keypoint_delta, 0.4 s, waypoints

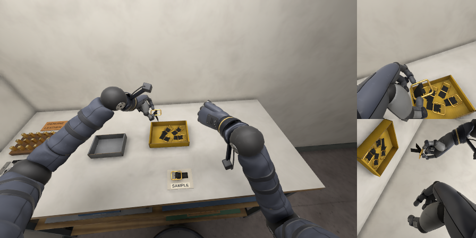R 128 366 388, 34 40 85, -93 2 36, 12, tips 15 28 124, 15 66 126, 6 44 74, -10 40 66, -21 39 59. L -111 431 449, 43 90 4, 12 -1 -99, 21, tips 18 -22 107, 17 -70 108, 6 -45 63, -10 -43 56, -22 -42 51. Base. Head 0 46. Camera 618, 0 72 69, 100 0 0

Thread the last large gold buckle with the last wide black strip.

R533471540502585424499585438t500500500i500500500m500500499r500500499l500500500 L430591486496502538490501505t499492497i502510496m500500500r500500500l500500500 B500500500 E500498
